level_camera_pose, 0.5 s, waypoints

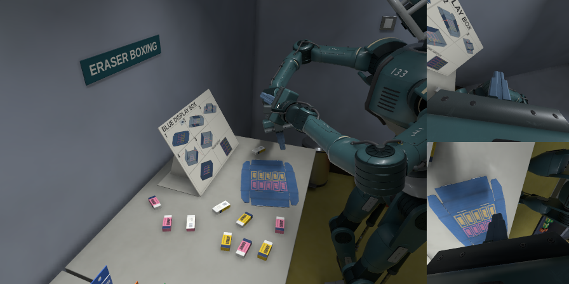R 259 615 1018, 23 94 -24, 97 -25 -6, 0. L 164 373 952, -43 -1 90, 43 -88 19, 0. Base. Camera 728, -1 50 87, 100 3 0
R565654504523594476597475494000 L541593488457499590543412519000 B500500500

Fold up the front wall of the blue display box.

R555659497524596485596474492000 L539623478443553562458416533000
